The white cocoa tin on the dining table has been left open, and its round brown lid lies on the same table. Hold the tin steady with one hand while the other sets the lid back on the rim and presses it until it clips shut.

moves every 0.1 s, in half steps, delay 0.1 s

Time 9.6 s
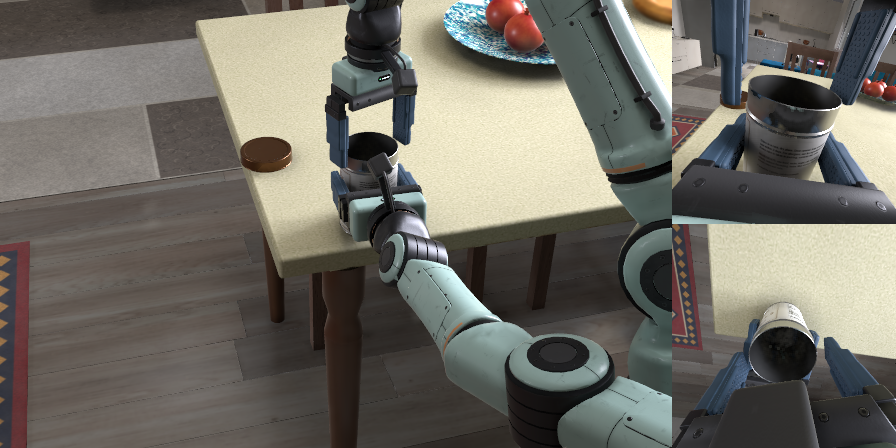C535 R509655512500600500582500557094e544565453 L508669516480510597598500520078e547647390

R483460516502500501500
R470480534504500502500
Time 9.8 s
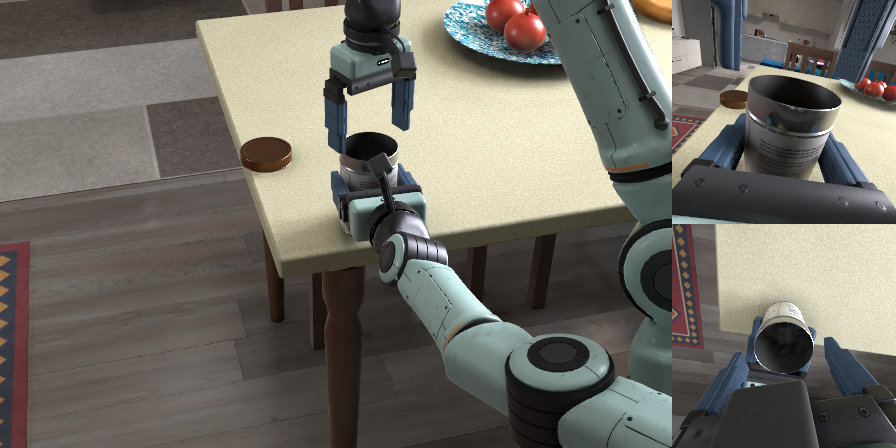C535 R508650513500600500582500557094e545565453 L508669516480510597598500520078e547647390

R455494551507500504500
R437500569510500507500
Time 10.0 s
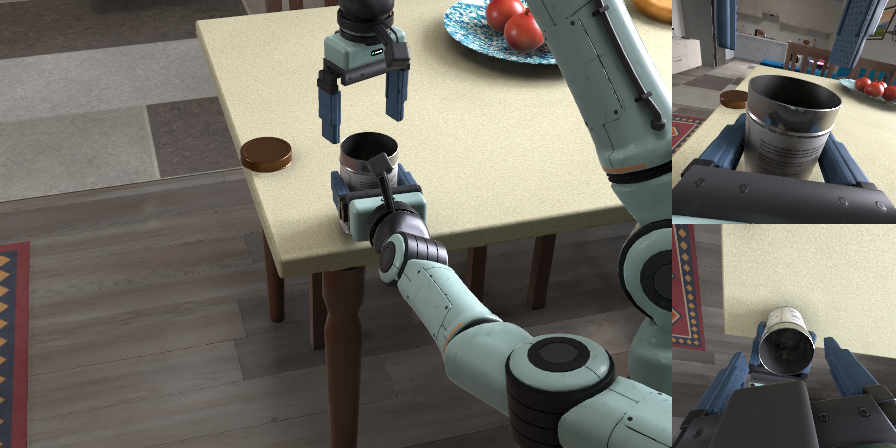C535 R505649517499600502582500557094e542568455 L508669516480510597598500520078e547647390

R425500583515500510500
R416502592520498514500
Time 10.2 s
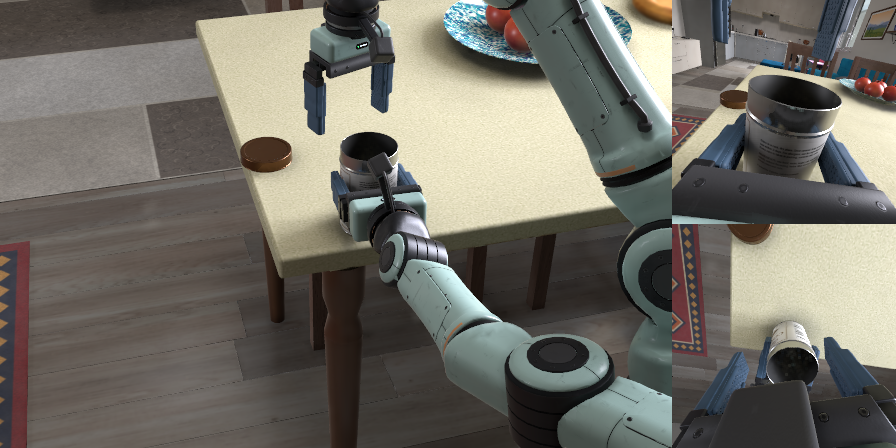C535 R498649523497600505582500557094e538573458 L508669516480510597598500520078e547647390

R413502595522498515500
R416514592522500515500
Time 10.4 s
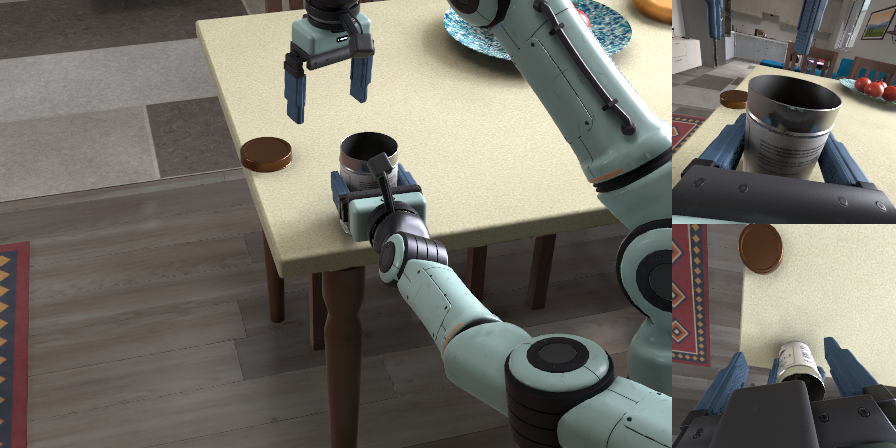C535 R491649532492599511582500557094e534579462 L508669516480510597598500520078e547647390

R422528586522500515500
R433548576523500516500
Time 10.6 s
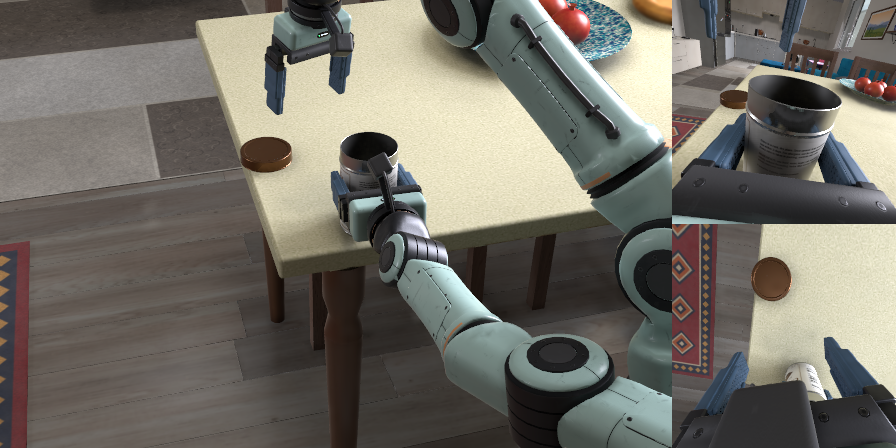C535 R484651539488598517582500557094e530587466 L508669516480510597598500520078e547647390

R444564564523500516500
R457570550522500515500
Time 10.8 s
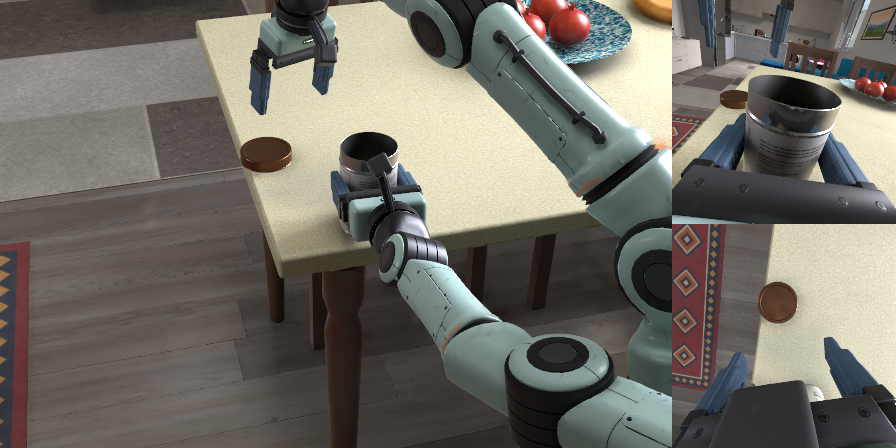C535 R480655544485596522582500557094e529590468 L508669516480510597598500520078e547647390

R469568536520500514500
R480554522518500513500
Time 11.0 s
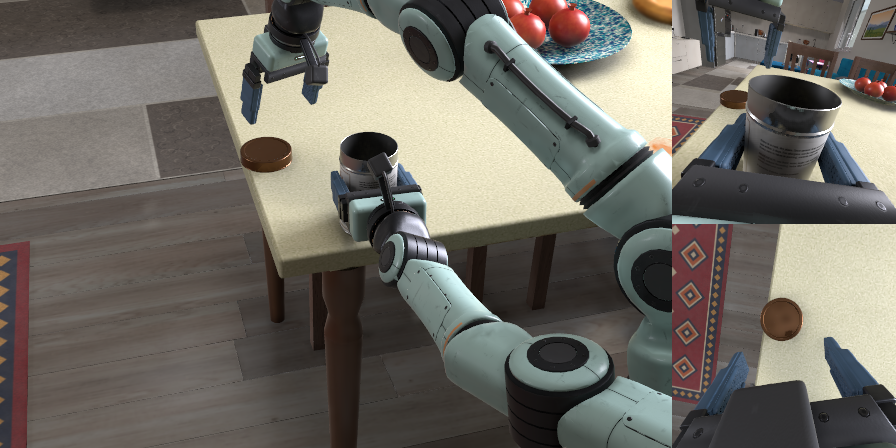C535 R476661548481594528582500557094e528594469 L508669516480510597598500520078e547647390

R490538511513500509500
R496522503508500506500
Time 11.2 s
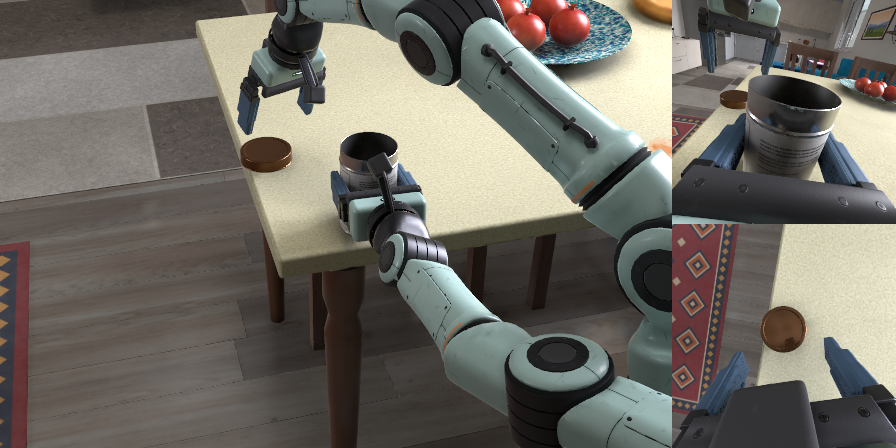C535 R474666550477592532582500557094e527595469 L508669516480510597598500520078e547647390

hold
R500504500502500501500
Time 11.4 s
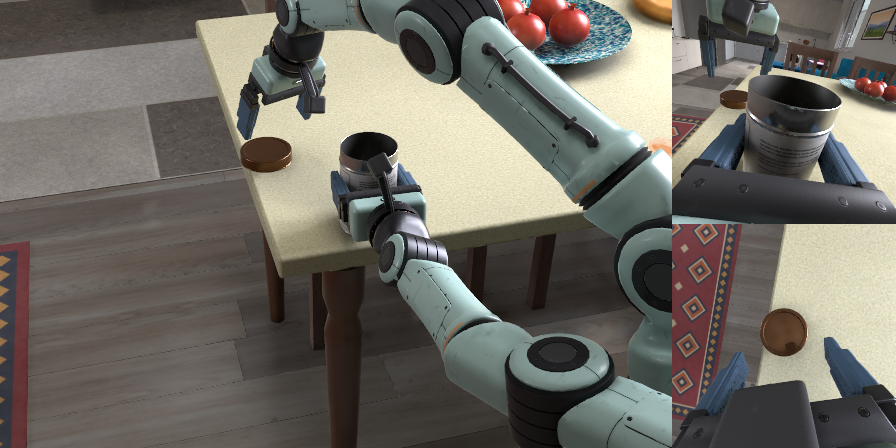C535 R474668550476591534582500557094e527594469 L508669516480510597598500520078e547647390

hold
hold
R498510504
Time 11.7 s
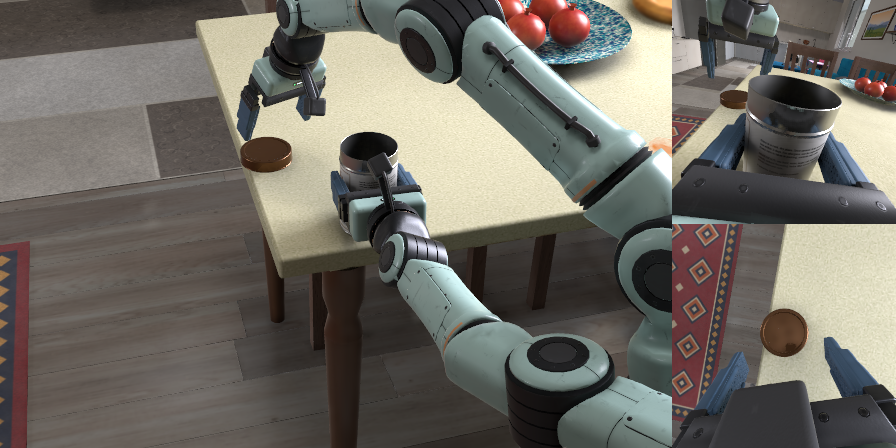C535 R474668550476591535582500557094e527594468 L508669516480510597598500520078e547647390

R495520506
R490540515
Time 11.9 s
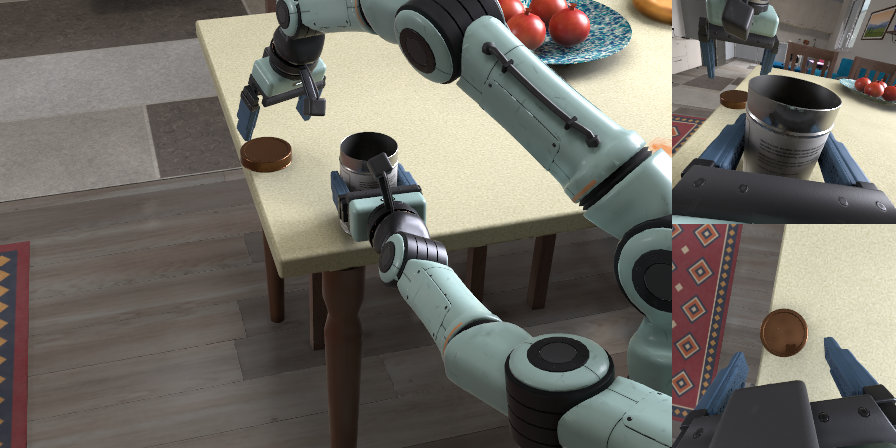C535 R474668550476591535582500557094e527595468 L508669516480510597598500520078e547647390

R485552522
R486560524
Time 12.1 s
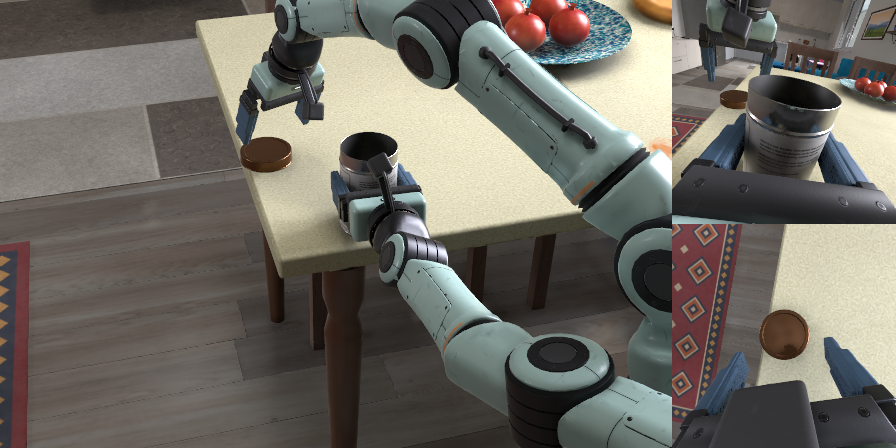C535 R473670551476591535582500557094e526597470 L508669516480510597598500520078e547647390

R484558523
R488548521
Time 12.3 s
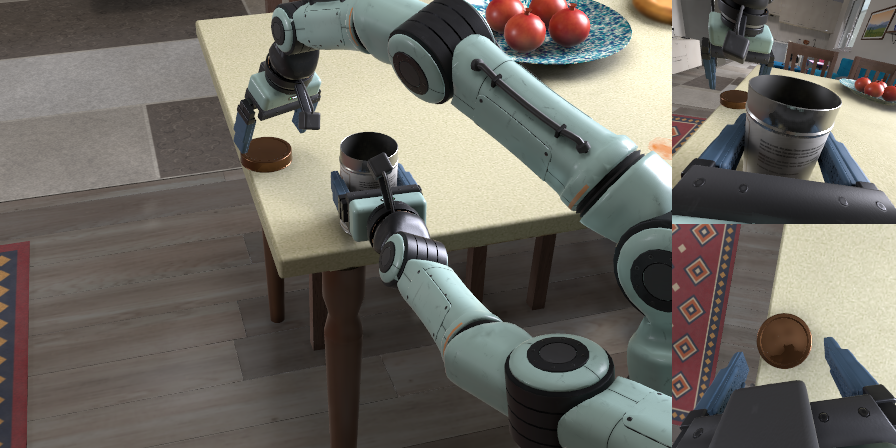C535 R472677554476591535582500557094e525606473 L508669516480510597598500520078e547647390

R488540514
R493528510
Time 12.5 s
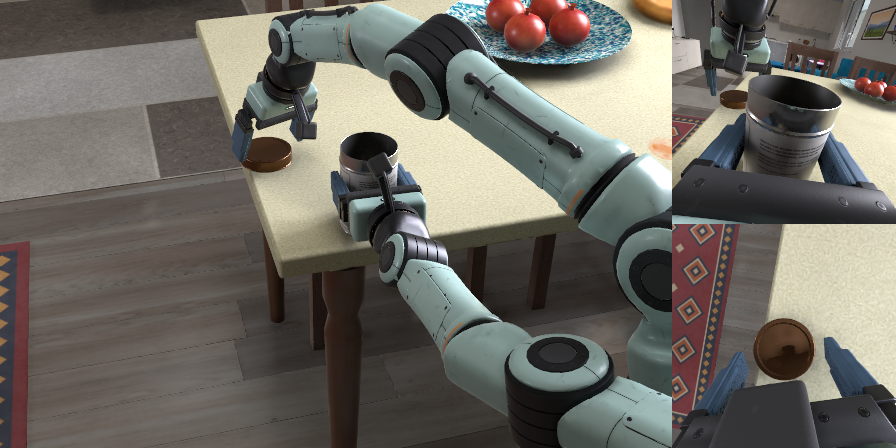C535 R471680555476591535582500557094e525609474 L508669516480510597598500520078e547647390

R495518506
R496510504
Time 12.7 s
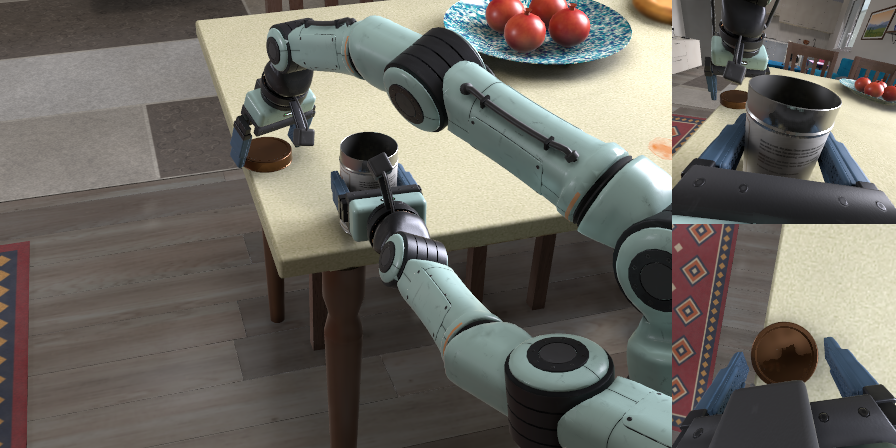C535 R470684556476591535582500557094e525614475 L508669516480510597598500520078e547647390

hold
hold
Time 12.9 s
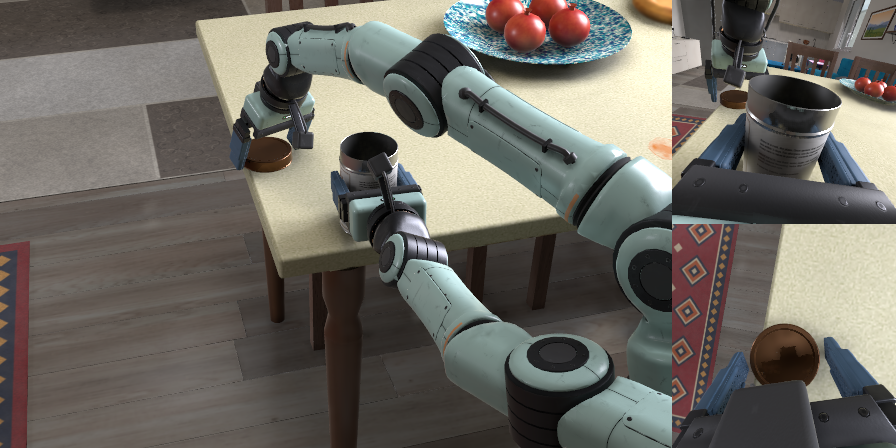C535 R470684557476591535582500557094e525615476 L508669516480510597598500520078e547647390

R500498500500500500460
R500498500500500500460
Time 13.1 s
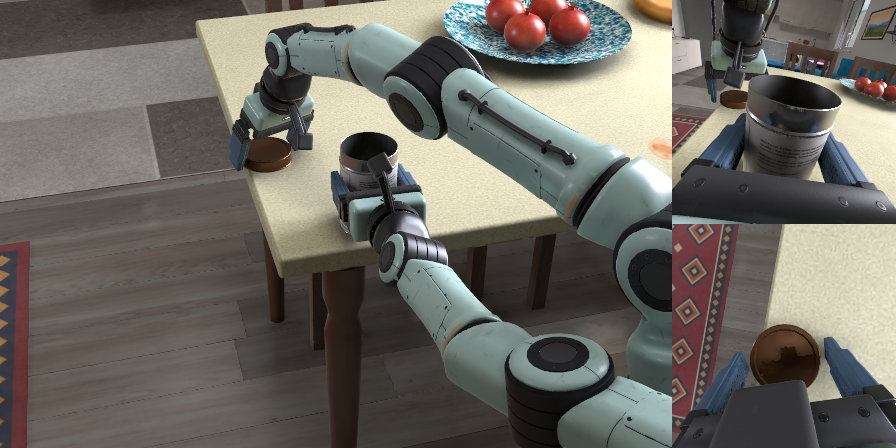C535 R470685557476591535582500557094e525615476 L508669516480510597598500520078e547647390

R500500500500500500460
R500500500500500500490
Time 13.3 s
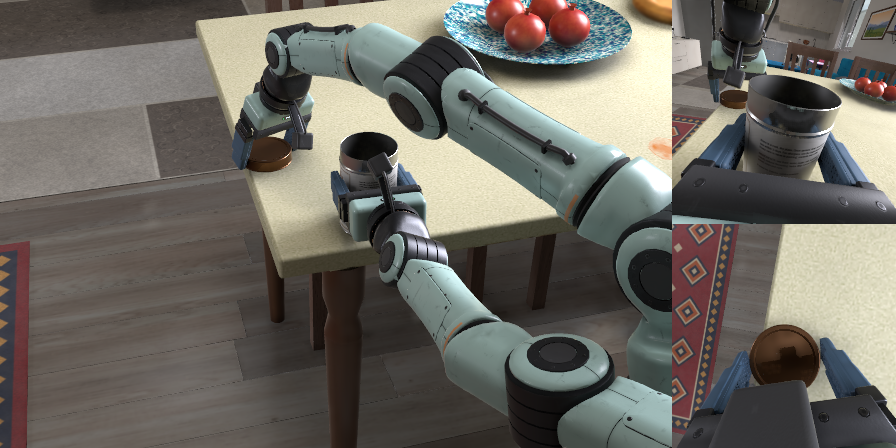C535 R470684557476591535582500557085e525615476 L508669516480510597598500520078e547647390

R500500500500500500490
R500500500500500500490
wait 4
R500488500
R500472500
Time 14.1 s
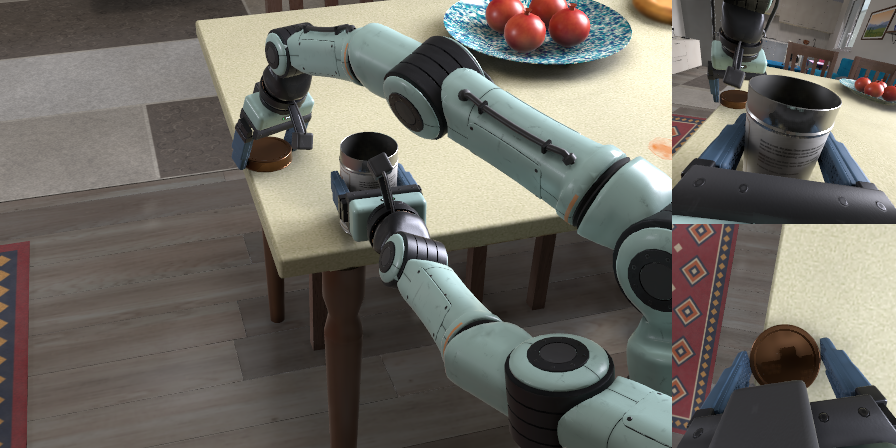C535 R470685557476591535582500557085e525615476 L508669516480510597598500520078e547647390

R500442500
R503418499
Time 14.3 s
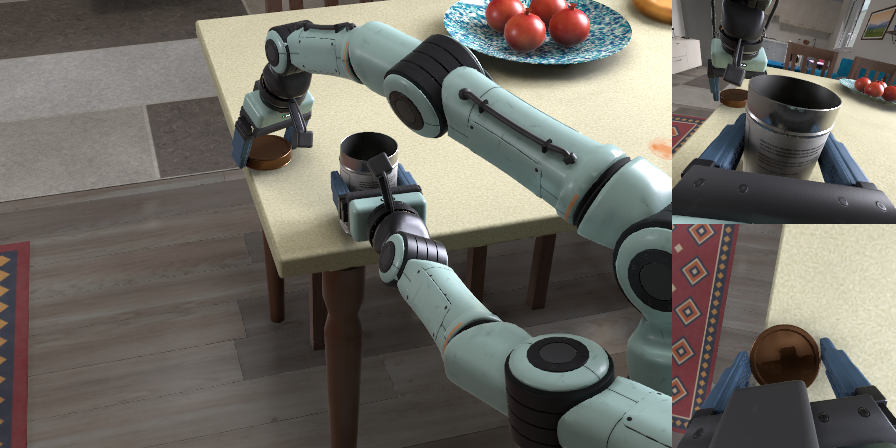C535 R470682557476591535582500557085e525613475 L508669516480510597598500520078e547647390

R506394492
R514382485502500501500
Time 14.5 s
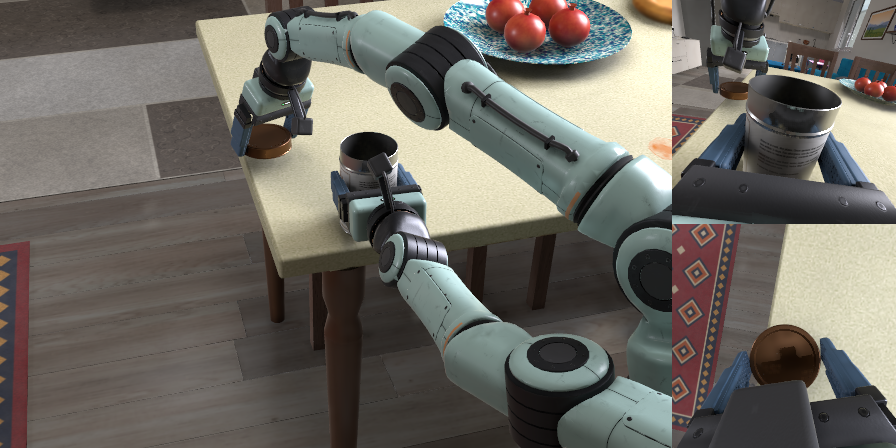C535 R470677557476591535582500557085e525611475 L508669516480510597598500520078e547647390

R526384470
R536396460504500500500
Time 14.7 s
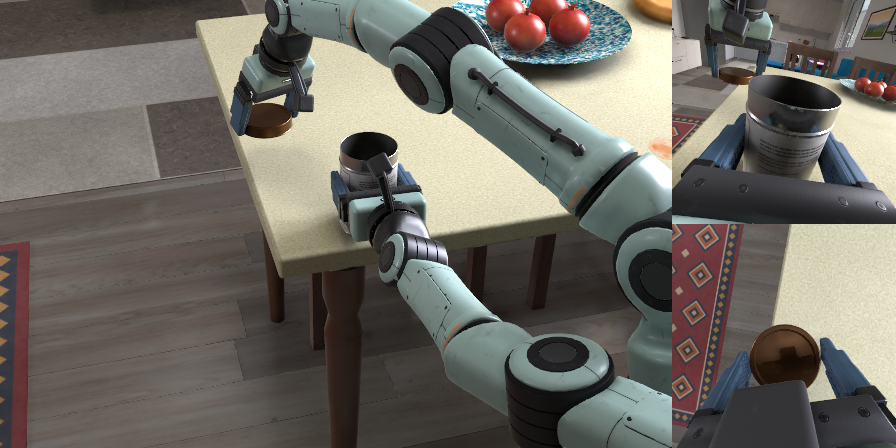C535 R471664555476590536582500557085e527599471 L508669516480510597598500520078e547647390

R548420444504500500500
R559442431504500500500
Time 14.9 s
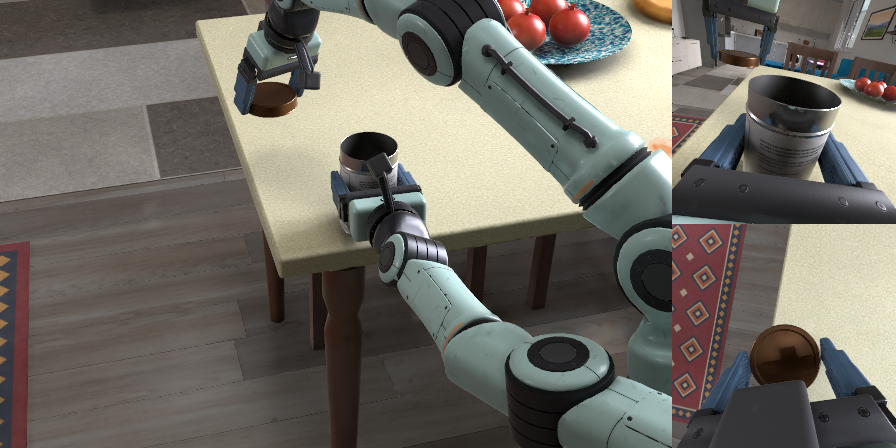C535 R474655551475590537582499557085e529588466 L508669516480510597598500520078e547647391

R572466418504500500500
R579484408504500500500
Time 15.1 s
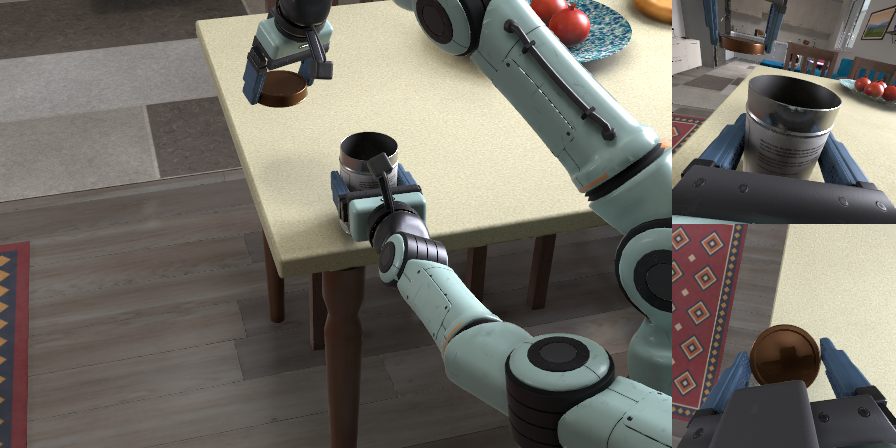C535 R478651547475589538582499557085e531582463 L508669516480510597598500520078e547647391

R585498401504500500500
R586502400504500500500
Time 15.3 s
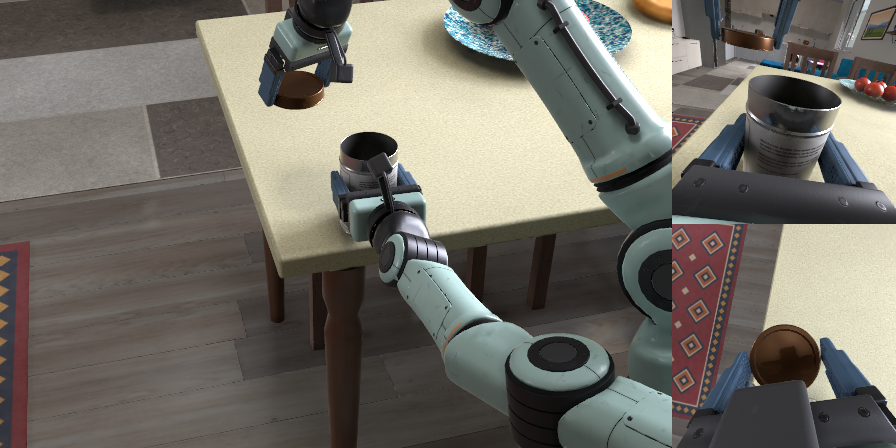C535 R485649539475588540582498557085e537572457 L508669516480510597598500520078e547647391

R583502405504500500500
R574502414504500500500
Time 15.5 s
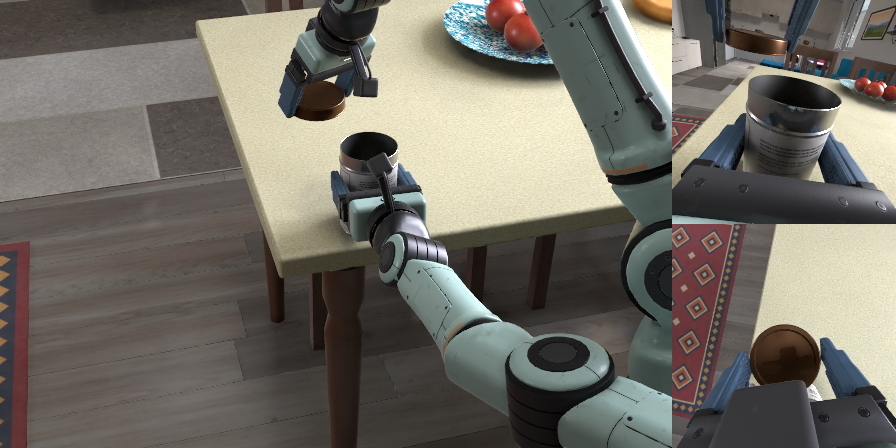C535 R492649531474587541582497557085e545564451 L508669516480510597598500520078e547647391

R563504426
R551506438504500500500
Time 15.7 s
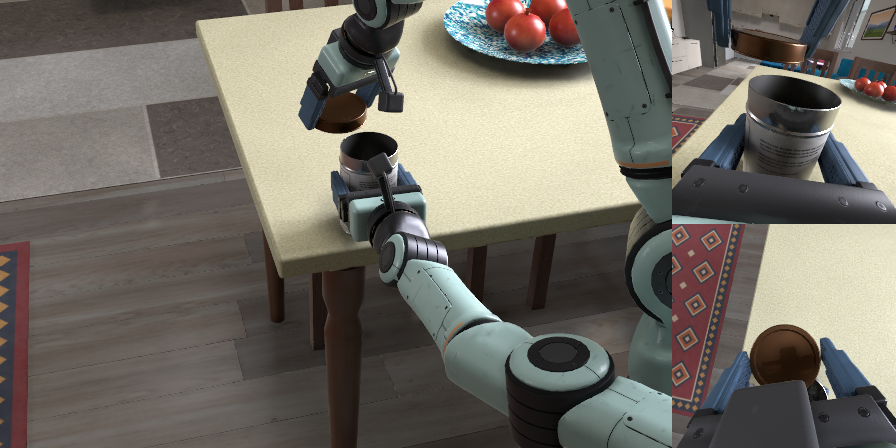C535 R499649523474587543582496557085e553559448 L508669516480510597598500520078e547647391

R540506451
R532508462504500500500
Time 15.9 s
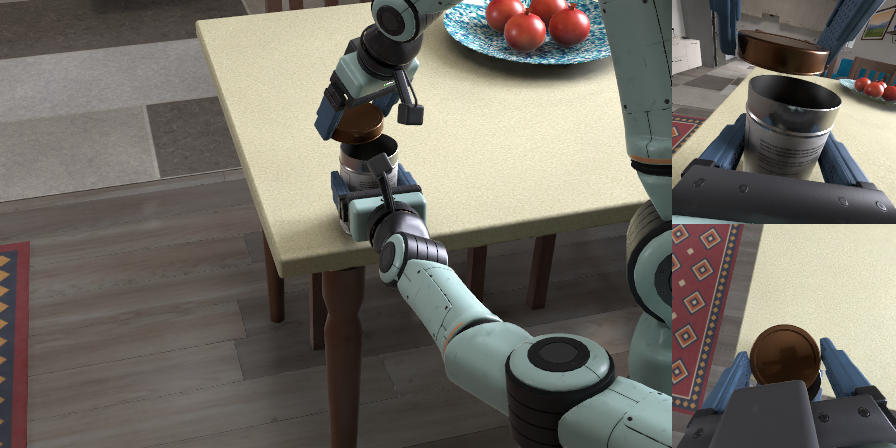C535 R505649516474586544582496557085e562555445 L508669516480510597598500520078e547647390

R521506477
R512506486
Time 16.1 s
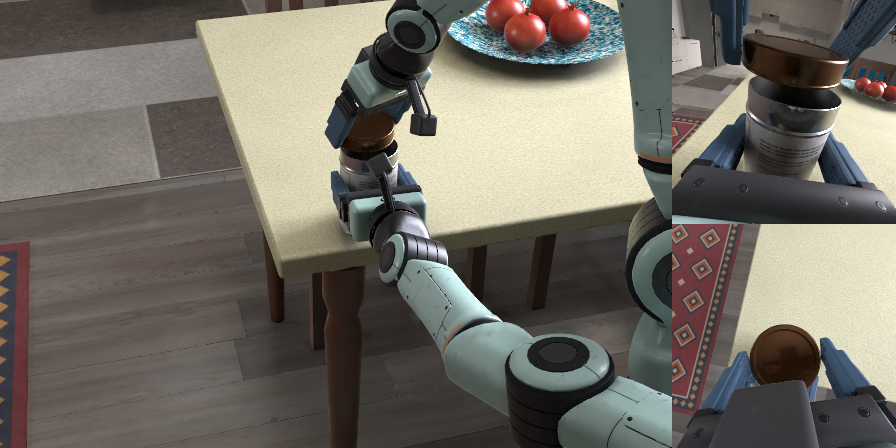C535 R507650513474585545582495557085e565554444 L508669516480510597598500520078e547647390

hold
R501502498
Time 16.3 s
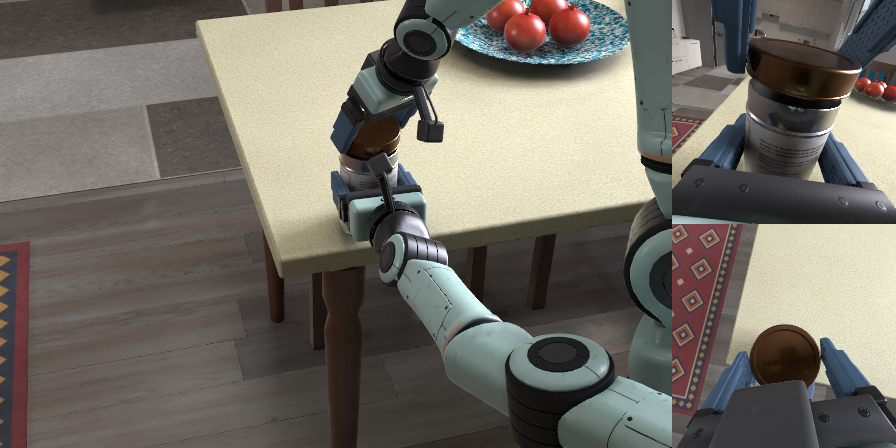C535 R508650512474585545582495557085e565554444 L508669516480510597598500520078e547647390

hold
hold
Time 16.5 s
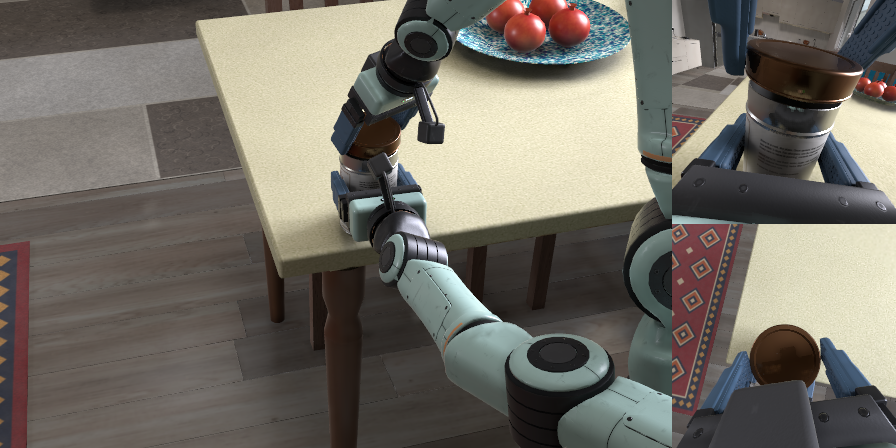C535 R508650512474585545582495557085e565554444 L508669516480510597598500520078e547647390

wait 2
R500504500
R499508502
R499514502
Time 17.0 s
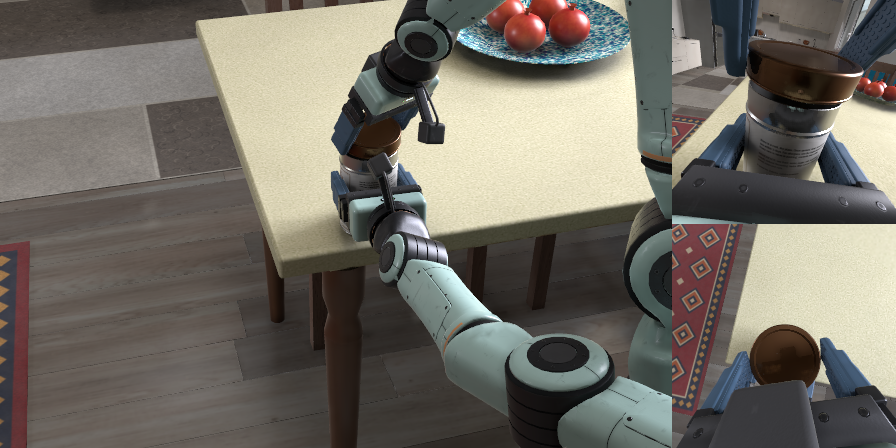C535 R508650512474585545582495557085e565554444 L508669516480510597598500520078e547647390

R498514504
R499510506
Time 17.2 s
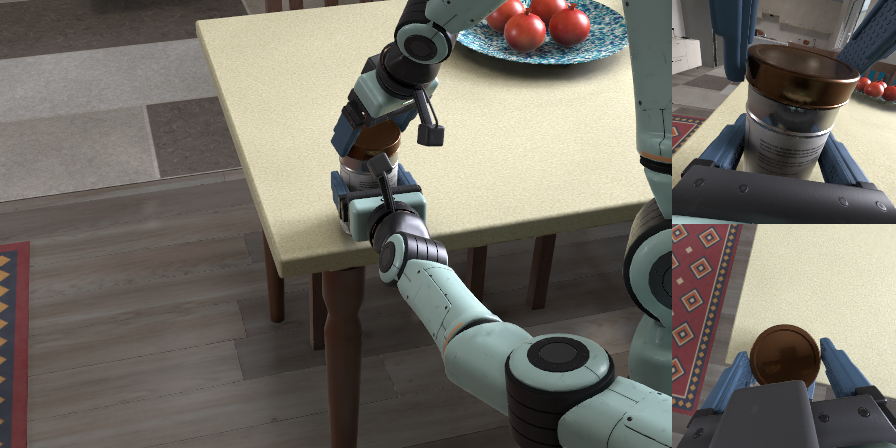C535 R508652512474585545582495557085e564554444 L508669516480510597598500520078e547647390

R497506510
R500504509495502497500
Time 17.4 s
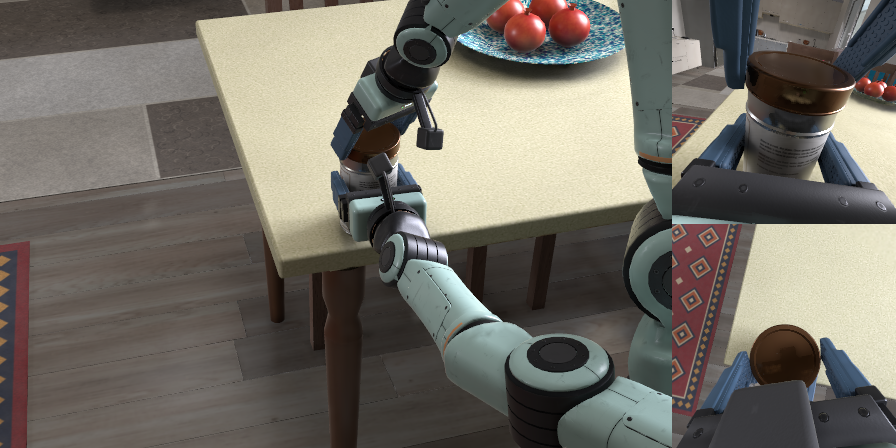C535 R508653512474585545582495557085e563554444 L508669516480510597598500520078e547647390

R501504507487502496500
R499506506482502496500
